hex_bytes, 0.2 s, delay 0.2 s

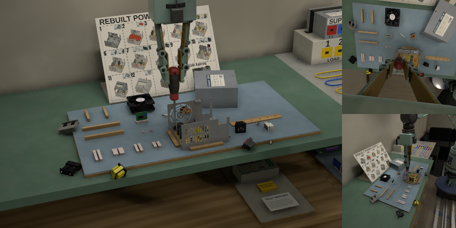R -13 606 1419, -1 100 -2, 97 1 25, 30. Base. Camera 816, -2 46 89, 100 3 0

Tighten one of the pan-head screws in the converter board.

7FA81380080D806BEAE14800800800
